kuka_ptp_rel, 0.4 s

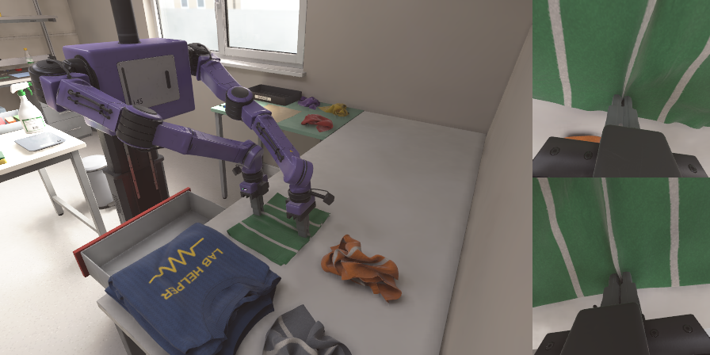R joints 77 -6 65 64 -82 -72 97, 486 94 799, 15 1 -99, 3 -100 0, 6. L joints 69 -6 78 14 -71 -70 -135, 666 97 796, 16 1 -99, -3 100 0, 2. Torso joints 816. Base. Camera 1010 -548 1416, -52 69 -50, 79 61 0

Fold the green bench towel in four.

R: PTP_REL {A1 4.28, A2 1.39, A3 -0.62, A4 5.52, A5 -0.80, A6 -0.41, A7 4.21}
R: GRIP(7.1)
L: PTP_REL {A1 2.71, A2 7.17, A3 -2.35, A4 14.25, A5 -2.12, A6 1.08, A7 7.67}
L: GRIP(1.4)
